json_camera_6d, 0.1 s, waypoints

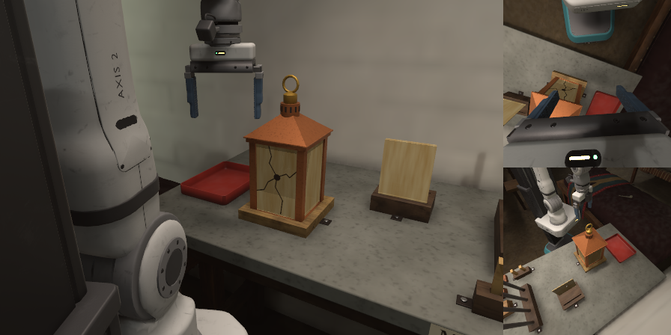R -49 -106 686, 1 93 36, -99 -3 12, 110. Camera 1137, -1 -93 -36
{"arm": {"position": [-0.049, -0.106, 0.686], "rotation": [-0.128, 0.360, -0.924, -0.992, -0.033, 0.124], "gripper": 0.110}}

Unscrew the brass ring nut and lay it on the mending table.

{"arm": {"position": [-0.049, -0.106, 0.686], "rotation": [-0.128, 0.360, -0.924, -0.992, -0.033, 0.124], "gripper": 0.104}}
